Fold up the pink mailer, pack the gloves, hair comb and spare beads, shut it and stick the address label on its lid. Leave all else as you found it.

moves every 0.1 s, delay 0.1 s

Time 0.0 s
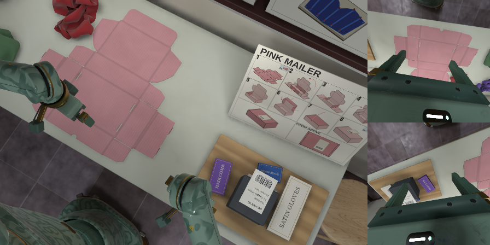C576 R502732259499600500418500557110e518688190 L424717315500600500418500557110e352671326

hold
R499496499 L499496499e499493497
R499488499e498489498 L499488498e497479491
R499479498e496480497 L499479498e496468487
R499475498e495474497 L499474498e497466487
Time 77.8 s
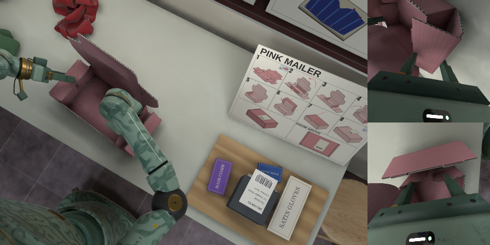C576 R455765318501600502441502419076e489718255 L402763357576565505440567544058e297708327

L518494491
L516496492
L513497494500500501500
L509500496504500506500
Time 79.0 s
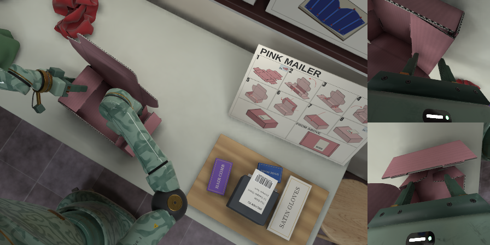C576 R455765318501600502441502419076e489718255 L410765351550583524423530556045e311703334

L500515503509500514490
L498515504508500513488
L497515504507500511485
L496514505505500508500
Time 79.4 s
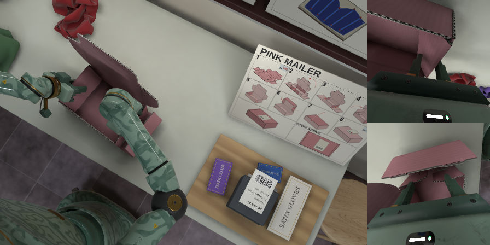C576 R455765318501600502441502419076e489718255 L409770353534587536420507559025e320703336

L497515504502500505490
L495515505500500503490
L495513505499500502491
L496512505499500502492
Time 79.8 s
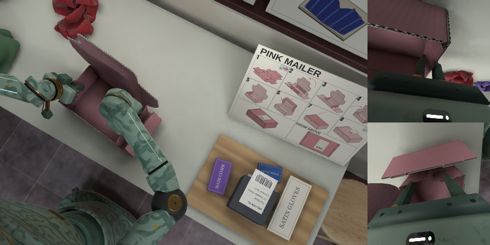C576 R455765318501600502441502419076e489718255 L408772353530587540420501559014e322703337

L497510504499500502493
L498510503499500502494
L499509503499499502495
L499509503499499502495
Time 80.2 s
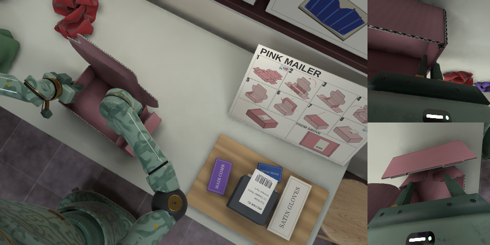C576 R455765318501600502441502419076e489718255 L407772354530587539420501560009e321703337

L499509503500500502495
hold
hold
hold
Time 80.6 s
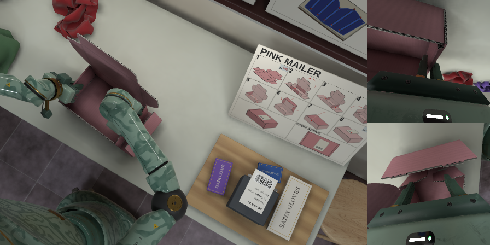C576 R455765318501600502441502419076e489718255 L407772354530587540420501560008e321703337

hold
hold
hold
hold
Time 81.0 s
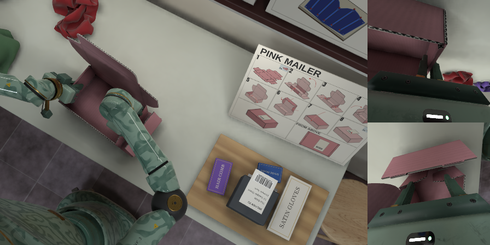C576 R455765318501600502441502419076e489718255 L407772354530587540420501560008e322703337

L500513502499499501506
L500518502
L501523501
L501522501499500502506
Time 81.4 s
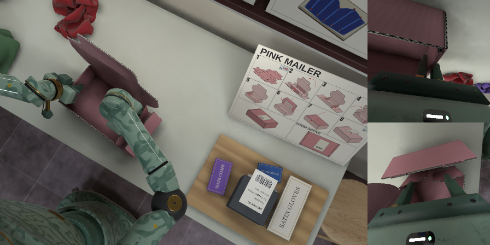C576 R455765318501600502441502419076e489718255 L407774354530586540419501559009e322704337

L501521501
L501519501
L500517501
L500516501
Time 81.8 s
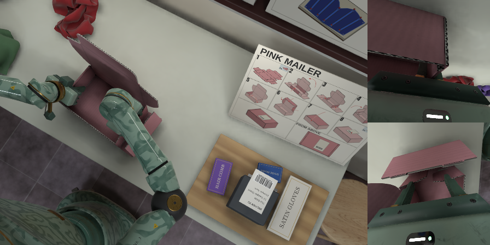C576 R455765318501600502441502419076e489718255 L407778354530587539420501559009e322707336

hold
L501514502500500501500
hold
hold
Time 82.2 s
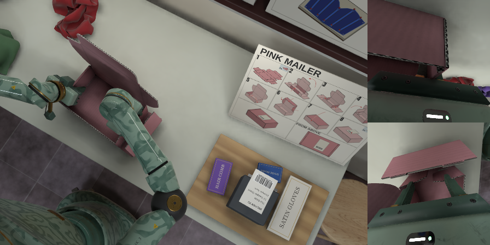C576 R455765318501600502441502419076e489718255 L407778354530587539420501559009e323707336

R502497501 L501511502
R502481500498501502493 L501509502
R497473497500507505500 L501508502
R491476491502513508500
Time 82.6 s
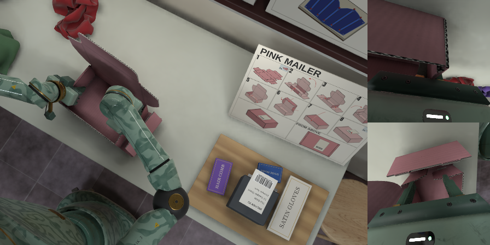C576 R455760318499600501440500420069e490716256 L407778354530587538420501560009e322707336

R488481489504517510500
R489482490504518510500e513499487
R489481491504517510500
R489481490504517510500
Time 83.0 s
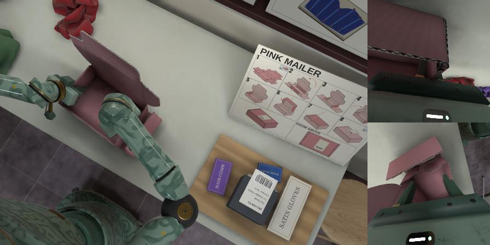C576 R450751313487599509423496437069e495712251 L407778354530588538420501560009e322707336

R489481490504517510500
R491483491503517510500
R498487492503517510500
R507491493504517510500
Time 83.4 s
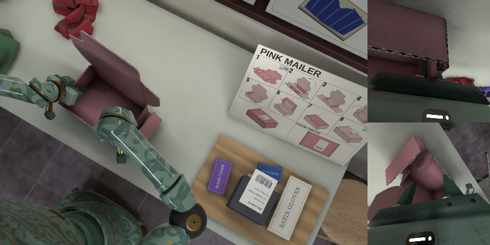C576 R446743309477596519411488457069e501711246 L407778354530588538420501560009e323707336

R515496493504517510500
R519499494504517510500
R521500494504517510500
R522500494504517510500
